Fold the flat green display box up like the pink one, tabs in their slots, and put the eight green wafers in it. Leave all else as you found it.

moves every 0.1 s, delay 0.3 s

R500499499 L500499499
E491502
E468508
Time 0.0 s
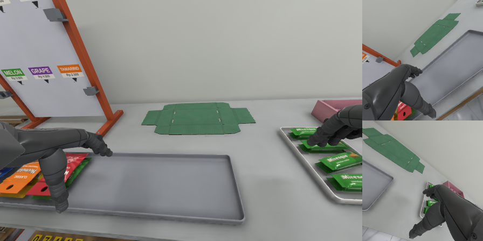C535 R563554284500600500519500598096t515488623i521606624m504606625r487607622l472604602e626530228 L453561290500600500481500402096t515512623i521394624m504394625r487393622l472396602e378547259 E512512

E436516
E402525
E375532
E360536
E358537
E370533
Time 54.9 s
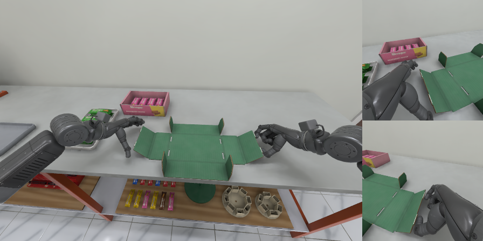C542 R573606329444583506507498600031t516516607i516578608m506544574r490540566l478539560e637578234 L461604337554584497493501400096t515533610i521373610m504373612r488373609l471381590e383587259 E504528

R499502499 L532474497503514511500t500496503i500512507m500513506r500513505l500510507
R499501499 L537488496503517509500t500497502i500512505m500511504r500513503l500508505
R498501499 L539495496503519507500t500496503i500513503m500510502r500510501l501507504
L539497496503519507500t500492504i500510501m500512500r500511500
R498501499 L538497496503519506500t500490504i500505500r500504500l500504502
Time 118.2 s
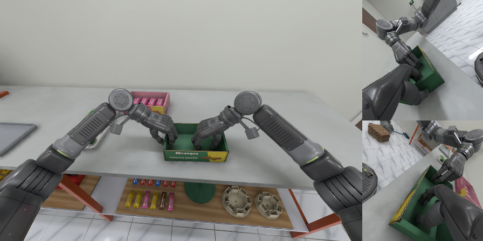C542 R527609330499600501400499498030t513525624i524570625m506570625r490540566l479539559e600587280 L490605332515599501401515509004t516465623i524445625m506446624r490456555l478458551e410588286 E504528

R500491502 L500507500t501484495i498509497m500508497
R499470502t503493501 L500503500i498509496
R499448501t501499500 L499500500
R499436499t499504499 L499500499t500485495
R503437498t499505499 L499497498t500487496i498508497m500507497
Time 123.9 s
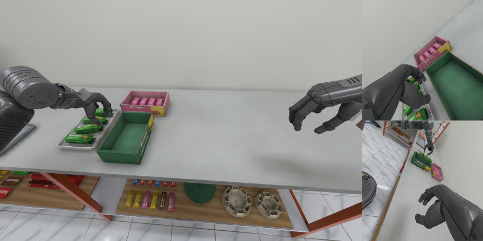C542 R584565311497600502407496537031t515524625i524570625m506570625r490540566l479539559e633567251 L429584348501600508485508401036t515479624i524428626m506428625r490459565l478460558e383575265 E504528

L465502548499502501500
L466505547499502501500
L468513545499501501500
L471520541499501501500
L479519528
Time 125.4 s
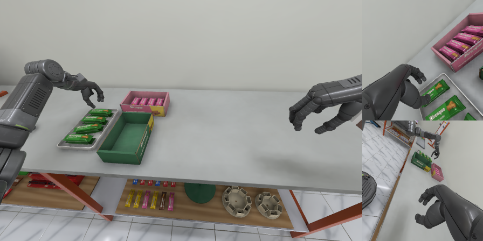C542 R584565311497600502407496537031t515524625i524570625m506570625r490540566l479539559e633567250 L403597383500600503486503401038t515480624i524426626m506426625r490460566l479460559e399572284 E504528

L501509498
L500504498
L500501499
hold
hold
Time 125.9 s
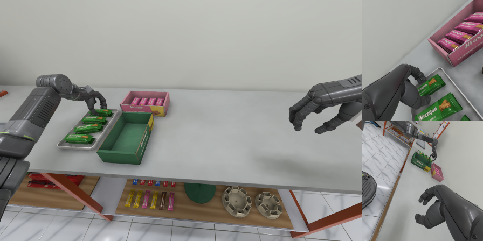C543 R584565311497600502407496537031t515524625i524570625m506570625r490540566l479539559e633567250 L403605383500600503488503401040t515481624i524426626m506425625r490460566l479460559e399576282 E504528

hold
L500498499
hold
L500497499
L500497498
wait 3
Lt500497500i500504500m500502500
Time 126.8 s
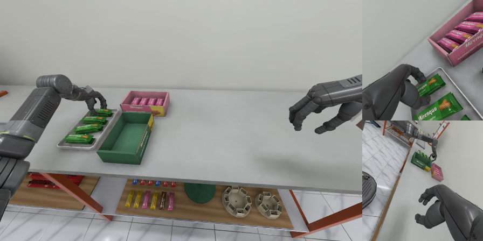C543 R584565311497600502407496537031t515524625i524570625m506570625r490540566l479539559e633567250 L403605383500600503488503401040t515481624i524426626m506425625r490460566l479460559e399576282 E504528

Lt500495500i500506500m500505500
Lt500495500i500506500
Lt500495500i500506500m500505500
Lt500501500i500501500m500505500
Lt500501500m500505500
Lt500498500i500503499m501500500
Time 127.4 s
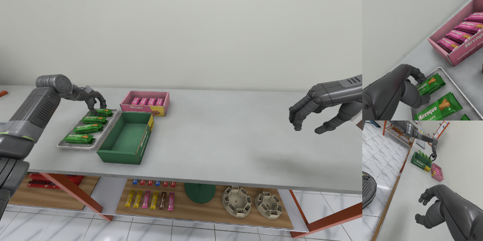C543 R584565311497600502407496537031t515524625i524570625m506570625r490540566l479539559e633567250 L402605383500600503488503401031t515477624i524431626m506430625r490460566l479460559e399576282 E504528

Lt501492499i499505499m500500499r500500499
L500498499t501489498i499506499m500501499r500500497l500500497
L500493499
L500485499t501492498m500503499r500500497
L502468498501500500500r500500497l501499498e499485503
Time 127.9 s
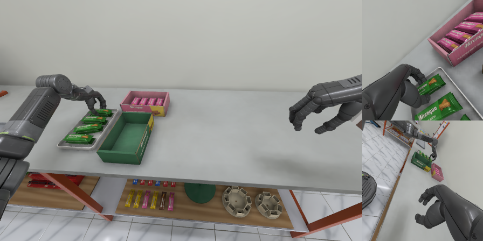C543 R584565311497600502407496537031t515524625i524570625m506570625r490540566l479539559e633567250 L402605383500600503488503401029t515477625i524433626m507432625r490460565l479460559e399576282 E504528

L506454496503500500500l501499498e496481502
L519456487504500500500r500500497l501499498
L534471478505501499500
L546487471505501499500r500499498l500500498
L549495470505500499500
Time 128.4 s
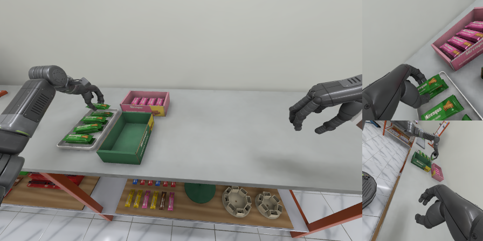C543 R584565311497600502407496537031t515524625i524570625m506570625r490540566l479539559e633566250 L404592382500600505488505401029t515476624i524432626m507432625r490460561l479459555e397570282 E504528

L550499469505500499500
L550500469505501498500r500499499l500499499
L551500469505501498500
R500499499 L550500469505501499500
L550500469505501499500
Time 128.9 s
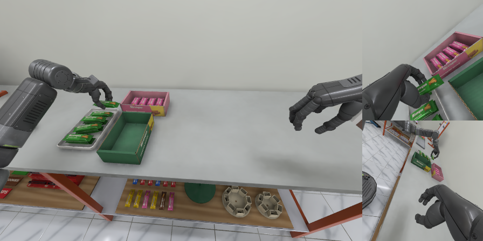C543 R584565311497600502407496537031t515524625i524570625m506570625r490540566l479539559e633567250 L426587369501599514488514402029t515476624i524433626m507432625r490459559l478459553e391577274 E504528

L548500471505501499500e506507503
L535499479
L519499488502500500500
L506499495
hold
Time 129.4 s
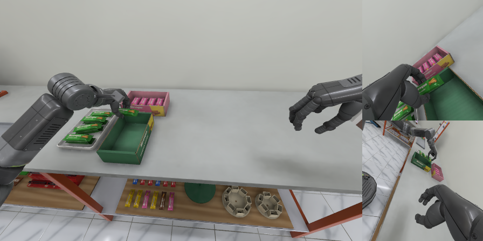C543 R584565311497600502407496537031t515524625i524570625m506570625r490540566l479539559e633567251 L450587356503597523487523404029t515476624i524433626m507432625r490458558l478458552e392581274 E504528

hold
hold
hold
L500517499
L500535500
L499548499
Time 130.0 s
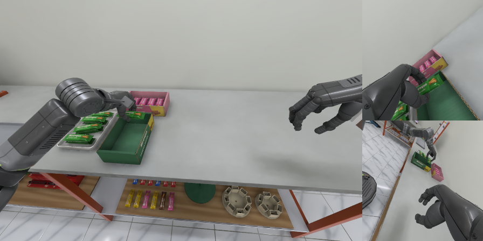C542 R584565311497600502407496537031t515524625i524570625m506570625r490540566l479539559e633567251 L453587354503597524487524404029t515476624i524433626m507432625r490458558l478458552e393582275 E504528

L499545499
L499534499
L500521499
L499508499
hold
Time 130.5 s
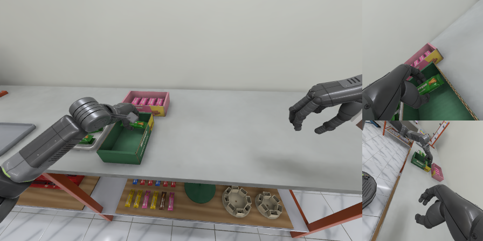C543 R584565311497600502407496537031t515524625i524570625m506570625r490540566l479539559e633567251 L453604354503597524487524404029t515476624i524433626m507432625r490458558l478458552e392589269 E504528

hold
hold
L500500500t501496500i500503500m500501500
L500498499t500501500i500501500m500501500
L500497499i500499500m500499500
L499495499t500502500i500498500m500498500
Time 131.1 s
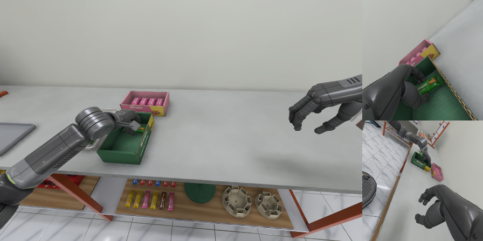C542 R584565311497600502407496537031t515524625i524570625m506570625r490540566l479539559e633567251 L453608354503597524487524404028t515476624i524432626m507432625r490458558l478458552e392590269 E504528

L499485499t500502500i500497500m500497500
L499472499
L500457499i500496499r500500502l500500501e502481513
L497450500499500500500i500498499m500499500r500501504l500502503
L482455505498500500500l500501503
